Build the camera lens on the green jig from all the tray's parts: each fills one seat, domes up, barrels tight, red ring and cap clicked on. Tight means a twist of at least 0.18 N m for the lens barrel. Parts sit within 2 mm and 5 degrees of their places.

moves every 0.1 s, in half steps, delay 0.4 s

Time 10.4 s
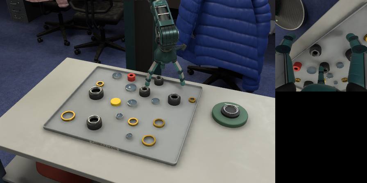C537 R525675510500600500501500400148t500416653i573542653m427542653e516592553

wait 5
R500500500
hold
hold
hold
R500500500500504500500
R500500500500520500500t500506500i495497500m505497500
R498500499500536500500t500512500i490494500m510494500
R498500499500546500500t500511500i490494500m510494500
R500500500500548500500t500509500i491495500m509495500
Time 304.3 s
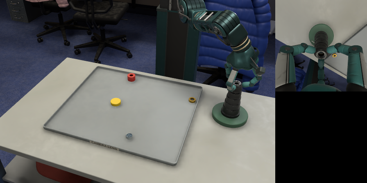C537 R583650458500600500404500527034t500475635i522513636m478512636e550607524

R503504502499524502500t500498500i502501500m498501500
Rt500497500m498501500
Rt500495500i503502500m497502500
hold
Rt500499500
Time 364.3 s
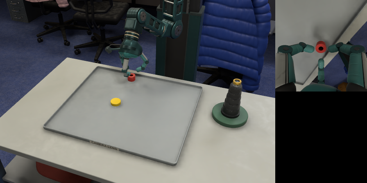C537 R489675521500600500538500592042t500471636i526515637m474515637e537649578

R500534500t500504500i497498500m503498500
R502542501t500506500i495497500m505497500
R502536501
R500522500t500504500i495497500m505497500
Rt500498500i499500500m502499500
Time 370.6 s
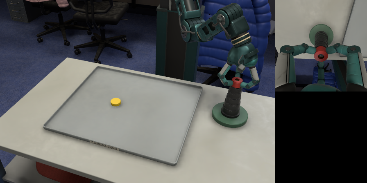C537 R583648458501600499434502575029t500477634i520511635m480512635e554628524

R500492500t500516490i477487482m523487482
hold
R499494502
hold
hold
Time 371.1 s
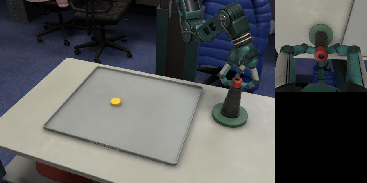C537 R583648458500600500434500575029t500477635i520511636m480511635e554628523

R500496500
R499500502t500514491i480489484m520488484
Rt500506497i491495495m509495495
Rt500499500i500500501m500500501
Ri501500500m499500500
Rt500498500i502501500m499501500
R500502500t500498499i502501499m498501499
Rt500496500i504502500m496502500
Rt500496500i504502500m496502500
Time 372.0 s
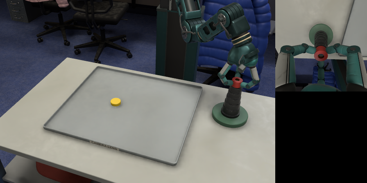C537 R583648458500600500434500575031t500476635i520512637m479512636e554628523

Rt500497501
Rt500499501
R500498500t500497501i503502500m497502500
R494478501
R488452503500502500500
R461442508500508500500
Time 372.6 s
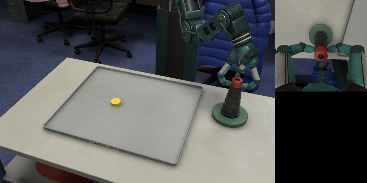C537 R583648458500600500434500575041t500470636i525514636m475515636e554628523

R431446514500514500500
R404468519500518500500
R394488522500520500500
R389504522502524501500
R392512522502524501500
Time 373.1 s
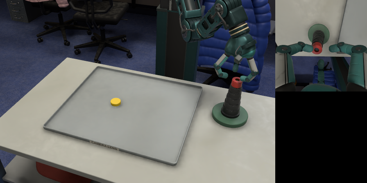C537 R577639459500600500437500577047t500468636i528516636m472516636e553625521

R394520522502524501500
R394524522502526501500
R393526520502526501500
R393530520500526500500
R396534520500526500500
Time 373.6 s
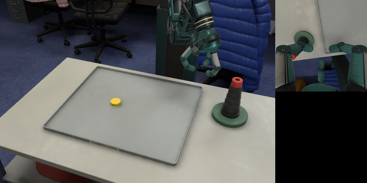C537 R553637464500600499451501587048t500468636i528516636m472516636e541629523

R397536521502528501500
R398538520500526503500
R398540520500526503500
R400542521499526502500
R400544521500526500500
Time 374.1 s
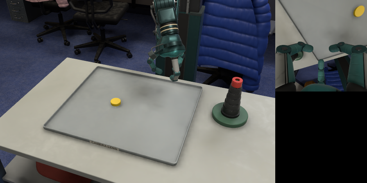C537 R522645470501600500475500597048t500468636i528516636m472516636e528635531

R401548519500524500500
R404552519499524502500
R410558518500522503500
R418560517500518503500
R440554512499514502500
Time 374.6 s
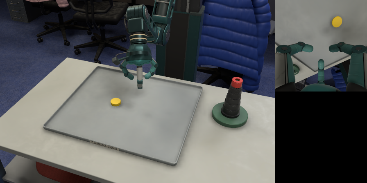C537 R496656475501600500499500600048t500468636i528516636m472516636e519638539

R465546509499508502500
R486532502499504502500
R497520500
R501510498
hold
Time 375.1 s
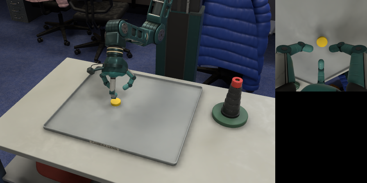C537 R476671479501600500515500599048t500468636i528516636m472516636e513639545

R500502500
hold
hold
hold
hold
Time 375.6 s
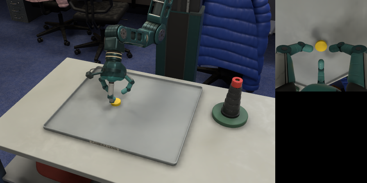C537 R475675479500600500516500599048t500468636i528516636m472516636e514640546

R501518498
R501538498t500502500i498499500m502499500
R502548501t500505500i496498500m504498500
R500542500t500504500
R500524500t500504500i496498500m504498500
R500508500t500505500i496498500m504498500
Rt500501500i500500501m504498500
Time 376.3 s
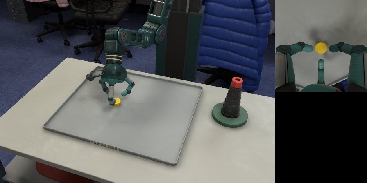C537 R475679479500600500516500599047t500468636i528516636m472516636e515641547

Rt500501499i497498499m503498499
Rt500504497i492495495m508496495
Rt500508495i488493492m511494493
R501496498t500506497i491495495m508495495
R508472499500498500500
R519444495500494500500
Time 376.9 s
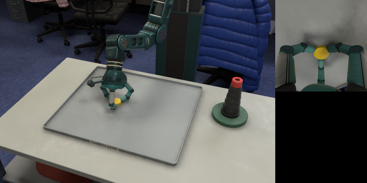C537 R475684479500600500516500599037t500473637i524514637m477513637e515641548

R540424491500490500500t500506497
R563420488500484500500t500507496i490494494m509495495
R579424486501480498500t500508496i489493494m510494494
R588430482501478498500i488493493m511494494
R592438480501476498500t500508496
